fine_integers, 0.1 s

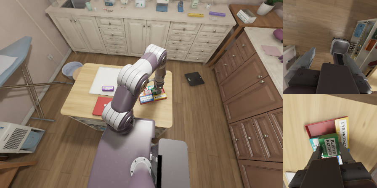R -125 -557 80, -1 -1 -100, -34 94 -1, 58. L 399 299 244, 0 0 -100, 0 -100 0, 94. Base. Head -83 62. Camera -52 -66 885, 6 -47 -88, -99 -12 0
-12499,-55749,7988,5452,-30858,146,5761,39854,29904,24401,-31412,4,12,9400,0,0,0,-14494,10769

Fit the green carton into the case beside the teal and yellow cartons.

-12364,-55814,7796,5587,-30837,134,5491,39861,29891,24402,-31412,3,25,9400,-14,-1,-1,-14489,10769
